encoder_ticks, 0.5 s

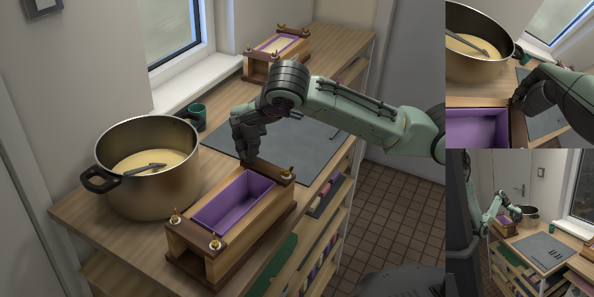R joints 13 12 105 -35 -99 57, 549 -220 129, 1 0 -100, 15 -99 0, 1, tips 14 44 148, 30 57 149, 12 71 151, -13 52 68. Torso joints 682. Base. Camera 757 498 703, -16 -78 -60, -97 24 -4
2198,2184,3244,1655,920,2697,1,14,44,148,30,57,149,12,71,151,-13,52,68,682,0,0,2048

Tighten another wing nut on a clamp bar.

2198,2185,3241,1655,920,2699,15,16,35,148,31,69,149,13,78,150,-13,51,71,682,0,0,2048
